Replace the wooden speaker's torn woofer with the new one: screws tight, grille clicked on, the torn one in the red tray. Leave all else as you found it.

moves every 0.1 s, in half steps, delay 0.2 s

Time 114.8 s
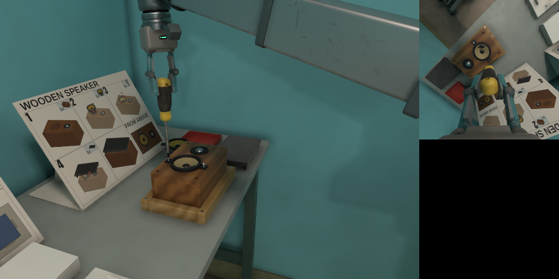C524 R471544426504600493412500453032e485493412

R500500500500634500500
R500500500500634500500
R500500500500634500500
R500500500500634500500
R501498498500634500500
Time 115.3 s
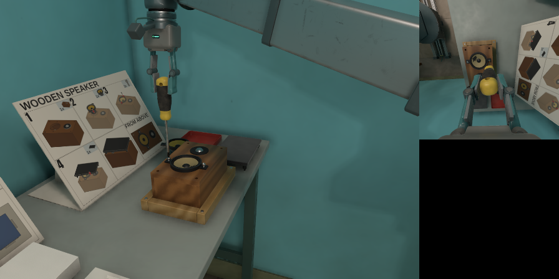C524 R471543425496600493412500547032e490492412

R500498500500634500500
R500498500500634500500
R500500500500636500500
R501500498500636500500
R500502500500636500500
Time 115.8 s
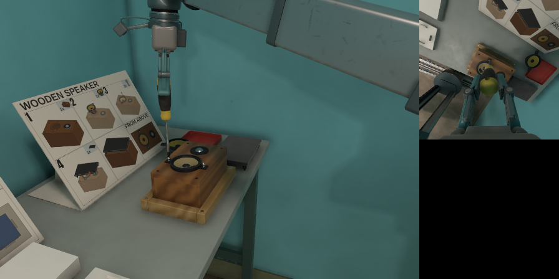C524 R471543425492600500496500600032e492492408

R500506500500634500500
R500512500500620500500
R501510498500542500500
R500506500500454500500
R500506500500392500500
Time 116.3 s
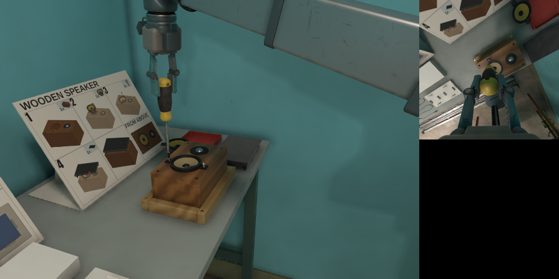C524 R471544425495600507578500563032e490493404

R499506502500368500500
R500506500500362500500
R499506502500362500500
R499506502500362500500
R499506502500362500500
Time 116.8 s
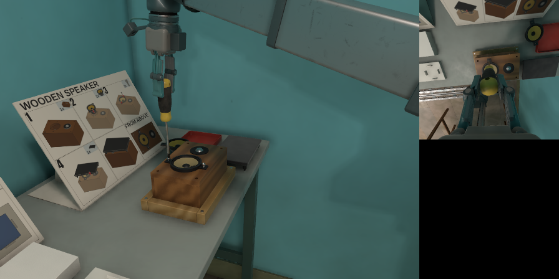C524 R471544425492600503533500594032e492493406

R500506500500362500500
R500506500500362500500
R500506500500360500500
R500506500500360500500
R500506500500360500500
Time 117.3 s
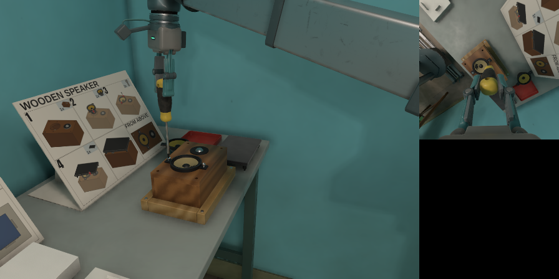C524 R471544425493600495435500576032e491493411

R500506500500362500500
R499506502500362500500
R498506501500370500500
R498506501500408500500
R499506502500452500500
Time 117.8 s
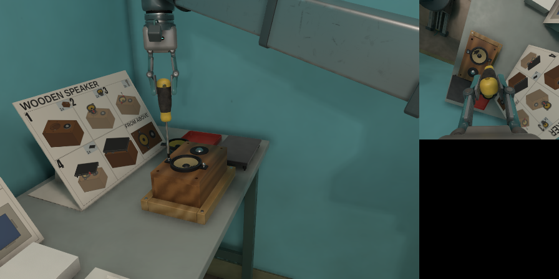C524 R471544425501600492402500481032e487493412

hold
R500506500
hold
R500502500
R500484500
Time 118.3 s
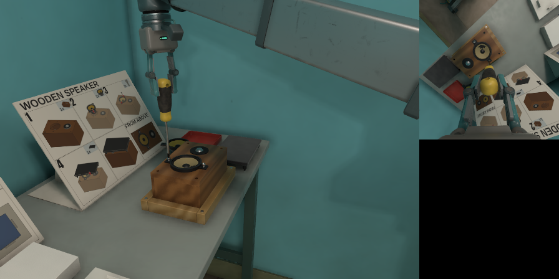C524 R471544425504600493417500445032e485493412

R500462500499502504500
R498440499496522522500
R497432497492546541500
R500454487484564554500
R501482475475572555500
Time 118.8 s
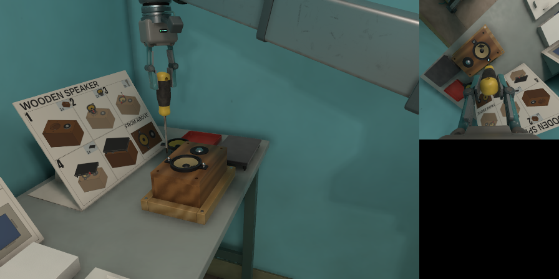C524 R470539425500600493415496448032e487488412

R502508467461576553500
R500524466448580549500
R502536467434582547500
R503546463424582544500
R504554459412582540500
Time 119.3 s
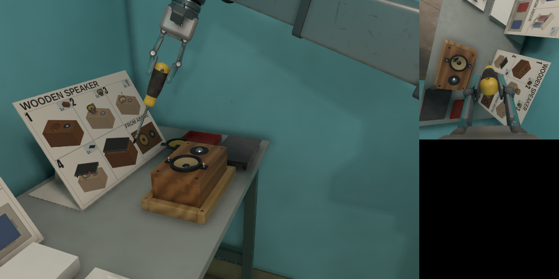C524 R470535420455588484411455504032e511491411

R507562456405580538500
R508566454396576533500
R510568453391570529500
R508566452386564526500
R510566455382560525500
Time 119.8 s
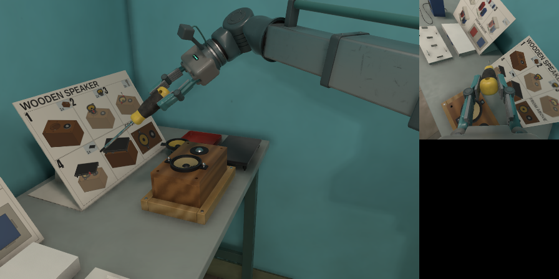C524 R471548411419553476453464581032e531520404

R509566457380554524500
R510564459378550522500
R510564459377546521500
R510564459375542520500
R509566457372538522500
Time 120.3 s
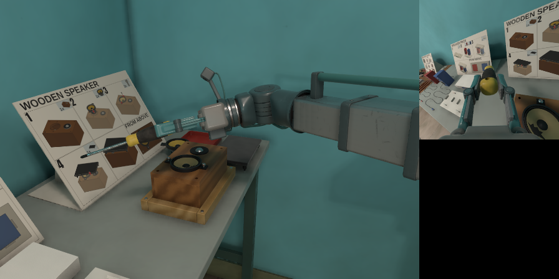C524 R473562401402516487496544589032e542550388

R510566459372536522500
R510568459372532524500
R510568459372530524500
R510568459371530526500
R510568459373530526500
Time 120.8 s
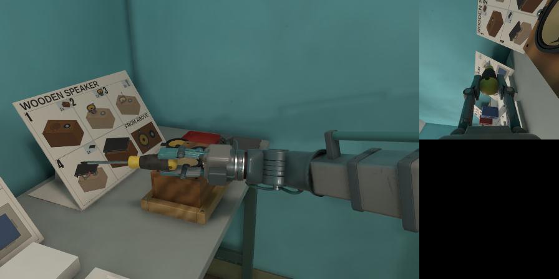C524 R475577392401498512499599512032e546571367

R510568459372530528500
R510570459374530531500
R510568461373530532500
R510570466379530532500
R509576471406524526500
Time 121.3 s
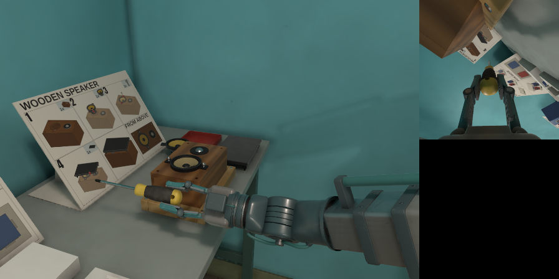C524 R477593383407502537472563427032e546581347

R506582475439516515500
R503570484470508508500
R500548492
R501526498
R500512500
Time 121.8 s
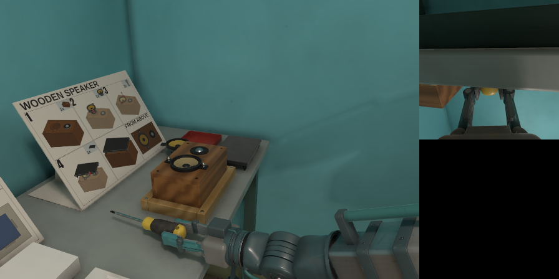C524 R479610377413514547453501412032e545589337

hold
R500502500500500500520
hold
hold
hold
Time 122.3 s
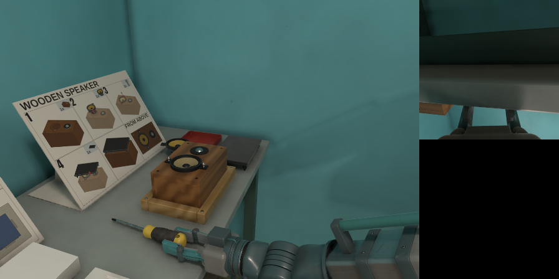C524 R479613376413514547452500412032e545592336

hold
hold
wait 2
R500474500
R500446500507496498470
R500424500542480492500
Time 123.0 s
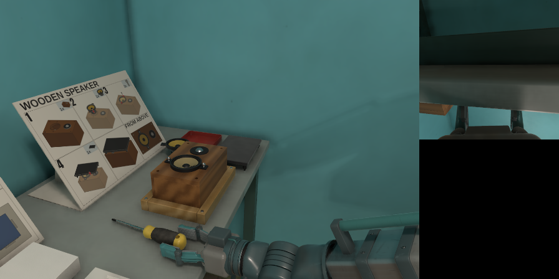C524 R479613376413514547452500412052e545592336

R501416502581462483500
R505418518603454477500
R510422535608452476500
R514436542609448472500
R514454542610444467500
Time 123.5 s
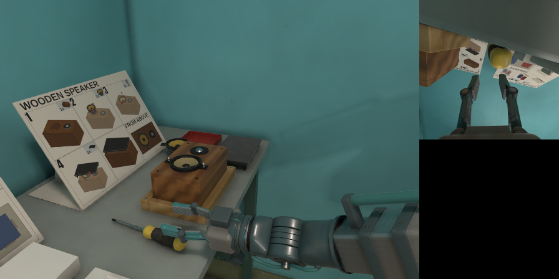C524 R479598377406506535470538413035e548583343

R514464542610440460500
R516468545609436458500
R519470548601436456500
R520472550592438453500
R520472552582442450500
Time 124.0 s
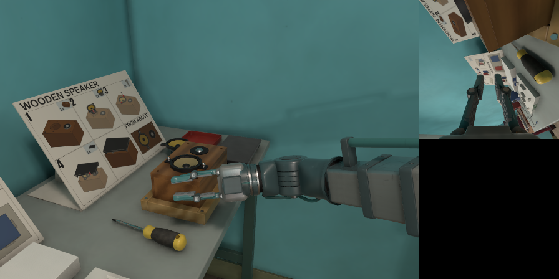C524 R482586387401517499517594471022e552569368

R520472552575444447500
R520474550566446447500
R521474548558450447500
R519474548552452445500
R519474548547454443500
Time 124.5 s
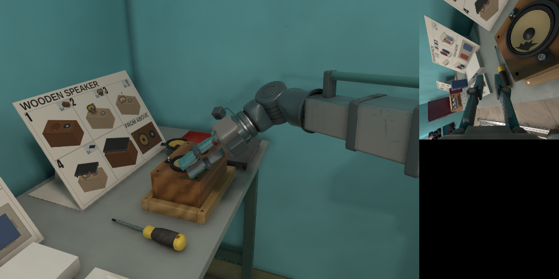C524 R487580398422560481547576544022e544544388

R518478545543458442500
R519480541536460442500
R516484536533462441500
R515490534529466440500
R512506535523474446500
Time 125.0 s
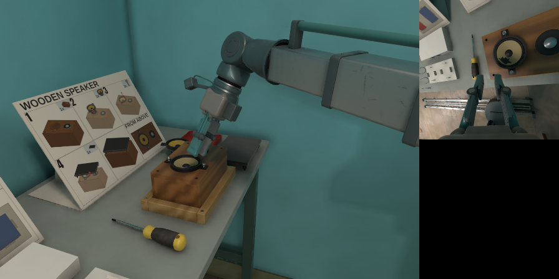C524 R491574408462592487548531582022e528524396

R513522533517482459500
R509532524511490476500
R505536512505496489500
R501530502
R500522500
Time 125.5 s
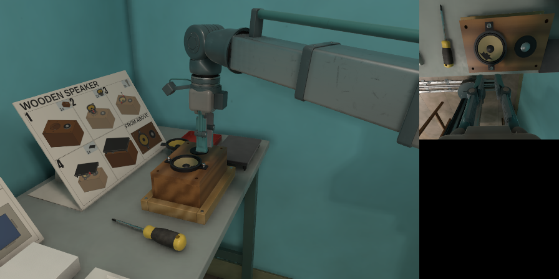C524 R494576416498600499537501593022e512521398

R500512500
hold
hold
hold
R500518500
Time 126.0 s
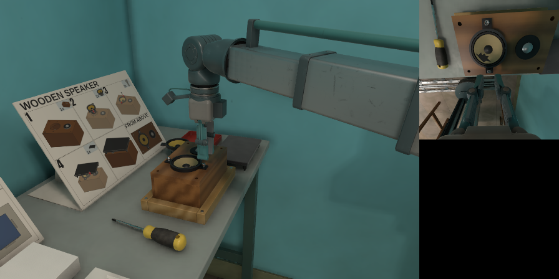C524 R494580416500600500537500593022e511525397

R500534500
R500538500
R500530500
R500516500
hold
hold
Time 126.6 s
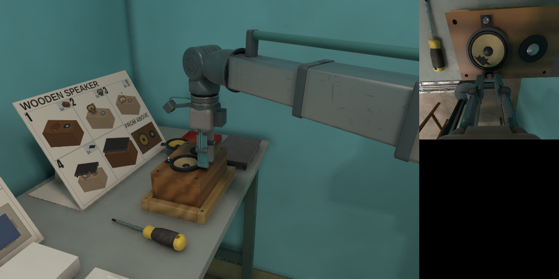C524 R494586416500600500537500593022e511530397

R500500500500500500484
hold
hold
hold
hold
hold
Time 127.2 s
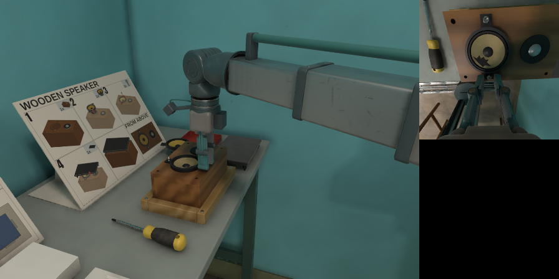C524 R494587416500600500537500593016e511531397

hold
R500500500500500500497
hold
hold
hold
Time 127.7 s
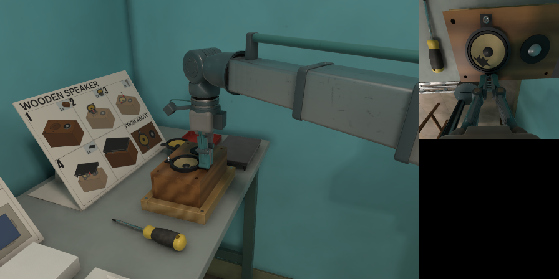C524 R494587416500600500537500593008e511531397

hold
R500496500
R500494500
R500494500
hold
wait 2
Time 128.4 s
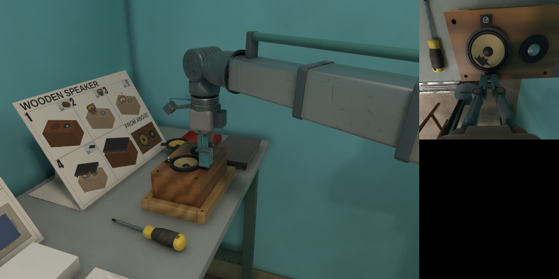C524 R494586416500600500537500593008e511530397

R500490500
R500478500
R500464500
R499452504500498500500
R494444525500496500500
R490444553500492500500
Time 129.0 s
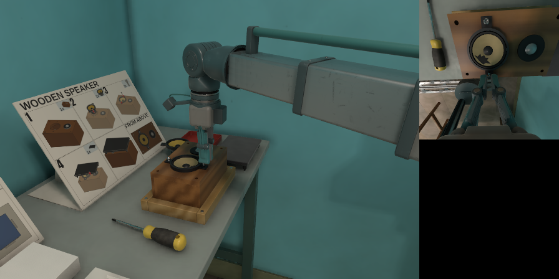C524 R494583416500600500537500593008e511527397

R484466587500488500500
R482490607500484500500
R480512619500484500500
R479518623500484500500
R479522623500486500500
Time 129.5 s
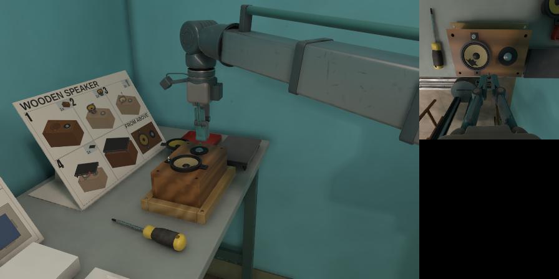C524 R492574429500600500530500595008e508519410

R479522623500486500500
R478522621502486501500
R480522621502486501500
R478522621502488499500
R480526619501488498500
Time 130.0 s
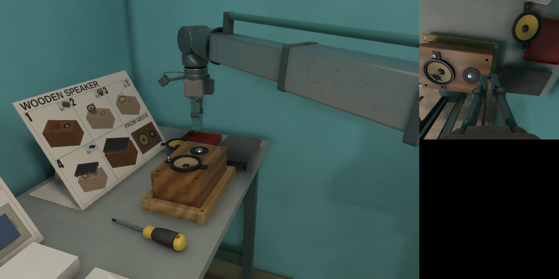C524 R487578457500600499519501598008e502523437

R483542604500490500500
R486558581500490500500
R492560548
R496548522
R501532504
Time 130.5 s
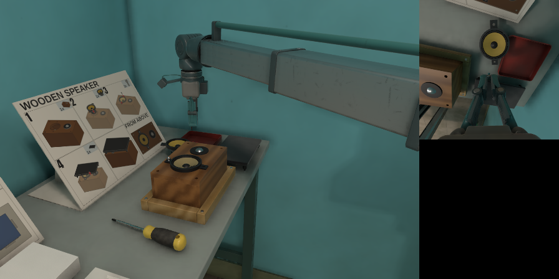C524 R483586481500600500510500600008e497530460

R500522500
hold
hold
hold
hold
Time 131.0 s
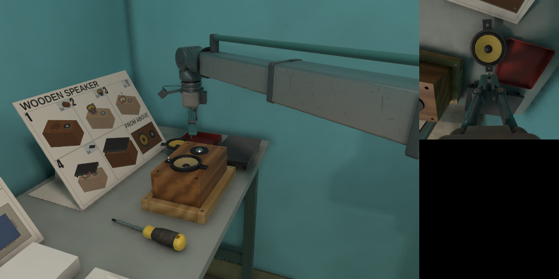C524 R483594484500600500509500600008e496537463

hold
R500516500
R501530498502500499500
R501538498
R500534500
R500528500
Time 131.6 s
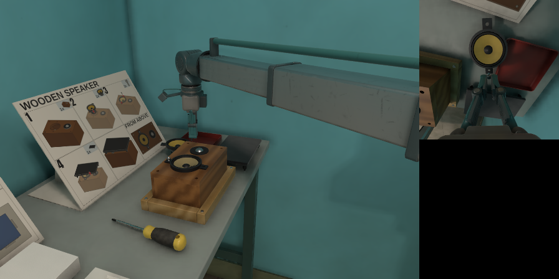C524 R483596484500600500509500600008e496539463

R500524500
R500516500
R500508500500500500512
hold
hold
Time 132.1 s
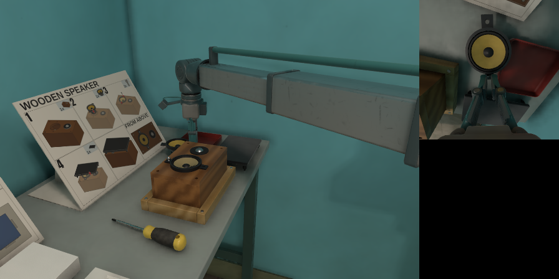C524 R483603484501600501509499600008e496544462

hold
hold
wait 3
R500484500
R499464496500502500500
R496436478500504500500
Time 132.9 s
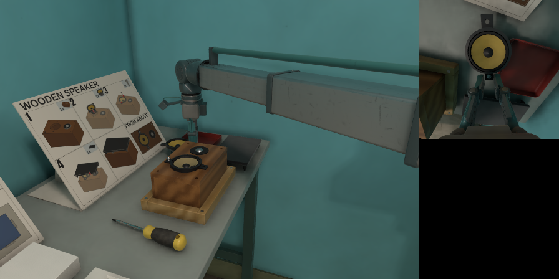C524 R483603484501600501509499600020e496545462

R490420451500508500500
R482420421500514500500
R475432396500518500500
R473446383500518500500
R472452379498516501500
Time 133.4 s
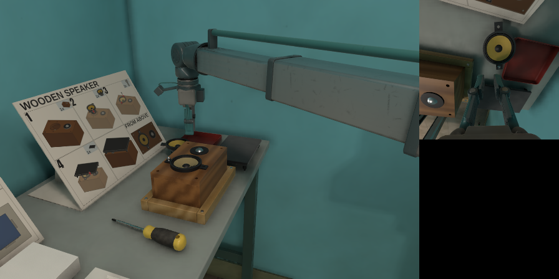C524 R480588474501600501515499599020e495533455

R472456379498516501500
R472456379498516501500
R470456378500516500500
R472460379500514500503
R474482387500512500500
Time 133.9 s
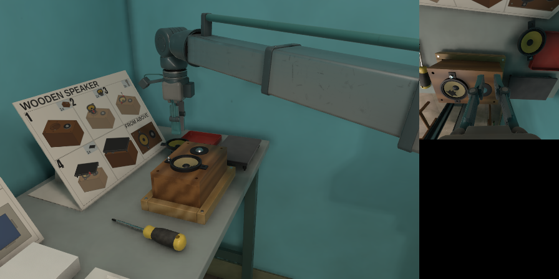C524 R474577447500600500528500596020e490523430

R477508403498510501500
R486530437498508501500
R494536473
R498530493
R498522499
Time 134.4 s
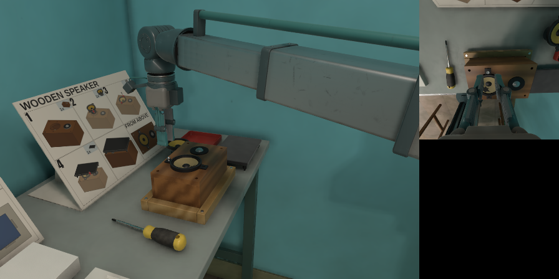C524 R469576427500600500535500594023e487521409

hold
R500506500
hold
hold
hold
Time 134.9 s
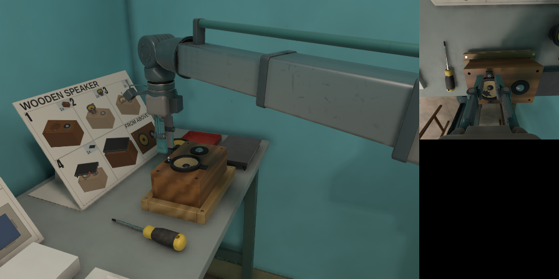C524 R469580426500600500536500593023e487525408

R500516500
R500532500
R499538502
R498530501
R500518500
hold
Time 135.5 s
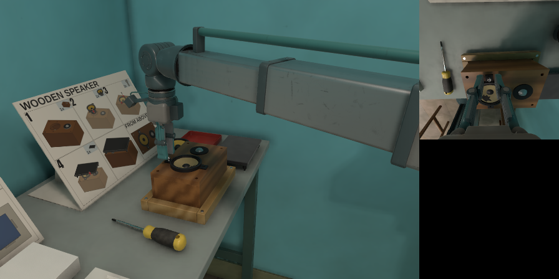C524 R469585426500600500536500593023e487529408

R500502500
R500500500500500500484
hold
hold
hold
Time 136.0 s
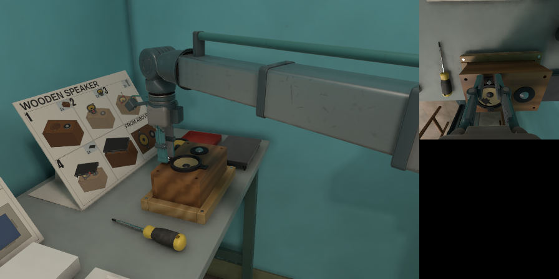C524 R469587426500600500536500593023e487531408

hold
R500500500
R500500500500500500497
hold
hold
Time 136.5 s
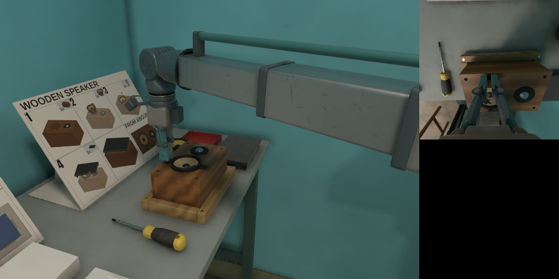C524 R469587426500600500536500593008e487531408

R500496500
R500492500
R500492500
hold
hold
hold
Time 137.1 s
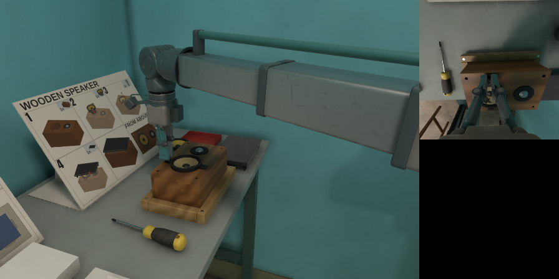C524 R469586426500600500536500593008e487530408

R500490500
R500480500
R500464500
R499452504
R493444529500494500500
R486446559500490500500
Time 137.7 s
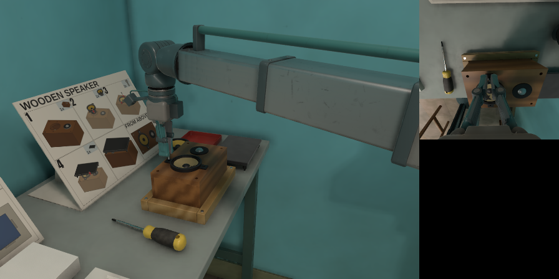C524 R469584426500600500536500593008e487527408

R480470592500484500500
R475494616500482500500
R472514627500482500500
R471522629500484500500
R471526629500484500500
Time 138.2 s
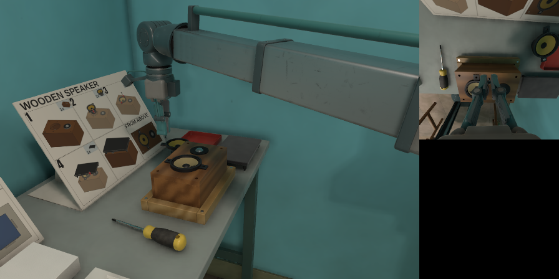C524 R466574440500600500528500596007e483519422

R472526627502486501500
R472528627502484501500
R474532626502486501500
R477546610500486500500
R481560588500490500500
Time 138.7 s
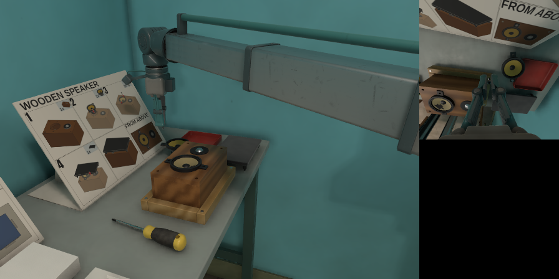C524 R460580469500600500516500599008e475524450

R488562553
R493550523
R499532504
R501520498
R501512498
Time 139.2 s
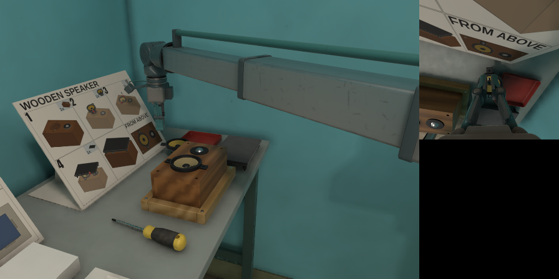C524 R456591486500600499509501600008e471534467

R500506500
hold
hold
R500516500502500499500
R500530500505500497500
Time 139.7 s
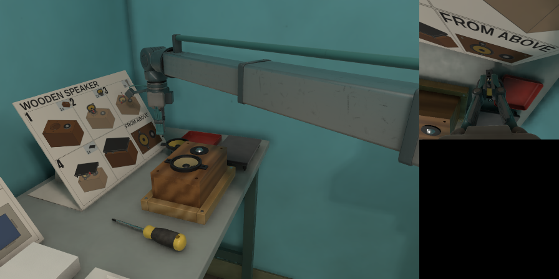C524 R456594486500600500509500600008e471537467

R501538498
R500534500
R500528500
R500522500
R500516500
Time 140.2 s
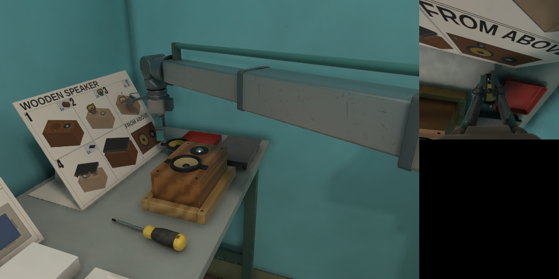C524 R456600486501600502509498600008e471542465

R500508500500500500512
hold
hold
hold
hold
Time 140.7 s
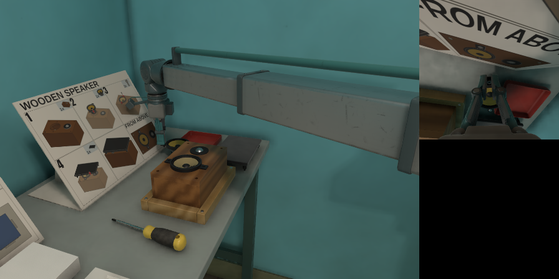C524 R456603486501600502509498600013e471545465

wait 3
R500482500
R502464494
R511446470500498500500
R525440439
R535444412
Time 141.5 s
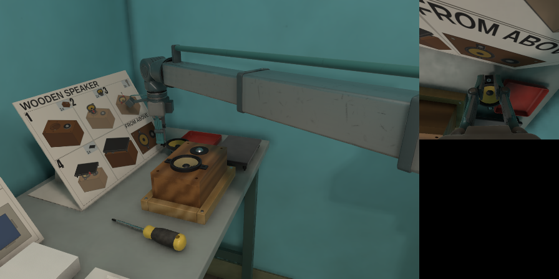C524 R456601486501600502509498600020e471542465

R542450398500498500500
R544460390498498499500
R545462388498498499540
R545462388498498501540
R545462388498498501540
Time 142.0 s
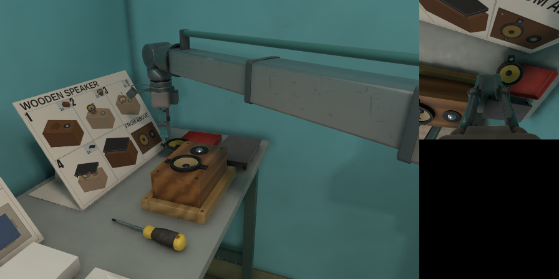C524 R463588468501600502508498600020e478532447

R545464388498498499540
R545464388498498499540
R545464388500498500540
R544468390498498501540
R541492400498498499528
